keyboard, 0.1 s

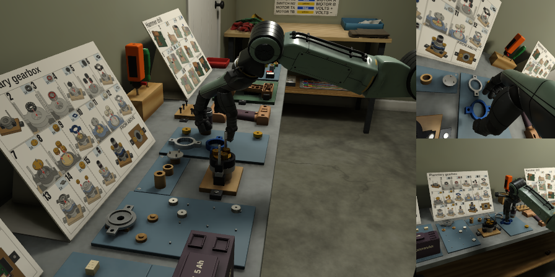R 21 384 892, 0 100 -1, -70 0 71, 65, tips 20 13 149, 30 97 150, 8 97 150, -13 48 80. Camera 437, 0 42 91, 100 0 0

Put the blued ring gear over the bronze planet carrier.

> f2 w1 x1
